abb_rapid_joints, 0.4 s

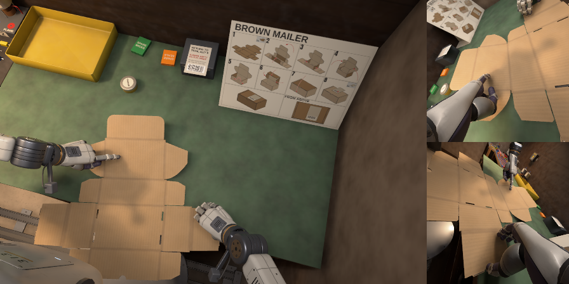R joints -25 65 -27 111 77 -25 -54, 272 -276 898, 2 2 -100, 47 88 3, 66, tips 15 14 126, 21 96 125, 5 95 127, -13 97 122, -28 97 106. L joints 58 50 -113 114 25 -39 46, 349 150 911, -12 15 -98, -63 75 19, 0, tips 27 -84 88, 26 -145 95, 5 -40 64, -10 -38 59, -21 -38 54. Torso joints 926. Base. Camera 208 -292 1871, 32 7 -94, 25 -97 1
T_ROB_R: MoveAbsJ [-24.8,64.6,-27.1,111.4,77.1,-24.6,-53.9], vmax, fine, tool0;
T_ROB_R: g_MoveTo 66.3;
T_ROB_R: Set_thumb [15.1,14.0,126.2];
T_ROB_R: Set_index [21.0,95.6,124.9];
T_ROB_R: Set_middle [5.1,95.0,127.0];
T_ROB_R: Set_ring [-12.6,96.9,121.6];
T_ROB_R: Set_little [-28.1,97.3,106.0];
T_ROB_L: MoveAbsJ [57.8,49.9,-112.9,114.0,24.6,-39.1,45.6], vmax, fine, tool0;
T_ROB_L: g_MoveTo 0.0;
T_ROB_L: Set_thumb [26.7,-83.5,87.6];
T_ROB_L: Set_index [25.7,-144.7,95.2];
T_ROB_L: Set_middle [5.0,-40.1,64.1];
T_ROB_L: Set_ring [-9.7,-37.9,58.5];
T_ROB_L: Set_little [-20.8,-37.6,54.2];
Set_torso [925.9];
Set_base [0.0,0.0,0.0];

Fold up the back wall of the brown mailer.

T_ROB_R: MoveAbsJ [-30.5,68.1,-23.0,117.7,68.0,-24.1,-40.5], vmax, fine, tool0;
T_ROB_R: g_MoveTo 65.5;
T_ROB_R: Set_thumb [14.1,15.0,126.2];
T_ROB_R: Set_index [21.1,95.7,124.9];
T_ROB_R: Set_middle [4.1,95.8,125.0];
T_ROB_R: Set_ring [-12.5,96.7,121.7];
T_ROB_R: Set_little [-28.1,97.4,106.2];
T_ROB_L: MoveAbsJ [58.5,58.9,-115.0,124.7,23.0,-42.0,42.2], vmax, fine, tool0;
T_ROB_L: Set_thumb [26.6,-83.5,87.5];
T_ROB_L: Set_index [26.7,-143.5,96.8];
T_ROB_L: Set_middle [5.0,-40.1,64.0];
T_ROB_L: Set_ring [-9.7,-37.9,58.6];
T_ROB_L: Set_little [-21.3,-37.6,54.0];
Set_base [0.0,0.1,0.0];
